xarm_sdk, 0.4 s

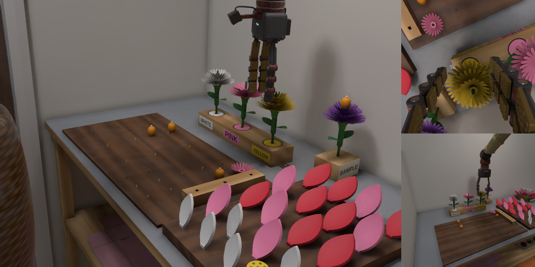R 725 -229 186, 0 0 -100, 65 76 0, 64. Camera -208 -734 489, 75 55 -37, 60 -80 3
arm.set_servo_cartesian([725.3, -229.0, 185.6, 180.0, -0.4, 139.2])
arm.set_gripper_position(414)

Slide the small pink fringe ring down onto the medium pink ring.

arm.set_servo_cartesian([657.9, -218.4, 176.2, 179.8, 0.0, 122.9])
